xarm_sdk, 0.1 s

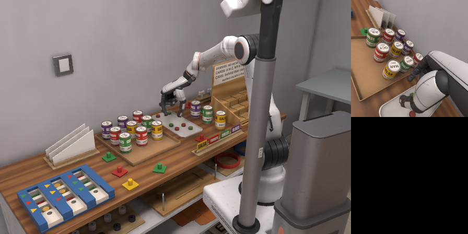R 650 100 118, -7 2 -100, 66 75 -3, 28, tips 21 32 177, 21 100 178, 8 62 105, -14 57 94, -30 56 84. Base. Camera -713 709 820, 82 -38 -44, -42 -91 0
arm.set_servo_cartesian([649.6, 99.8, 118.0, -178.4, -3.6, 138.9])
arm.set_gripper_position(173)
arm.move_thumb(21.2, 32.2, 176.9)
arm.move_index(21.4, 100.5, 178.1)
arm.move_middle(8.5, 62.0, 105.3)
arm.move_ring(-14.1, 57.4, 93.8)
arm.move_little(-30.2, 55.5, 84.3)
base.move(0.0, 0.0, 0.0)

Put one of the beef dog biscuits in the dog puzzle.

arm.set_servo_cartesian([672.7, 54.4, 83.7, -180.2, -1.5, 142.5])
arm.set_gripper_position(171)
arm.move_thumb(21.1, 32.3, 176.9)
arm.move_index(21.5, 99.4, 178.0)
arm.move_middle(8.3, 62.2, 105.7)
arm.move_ring(-14.2, 57.5, 93.8)
arm.move_little(-30.5, 55.4, 84.4)
base.move(0.0, -0.1, 0.0)
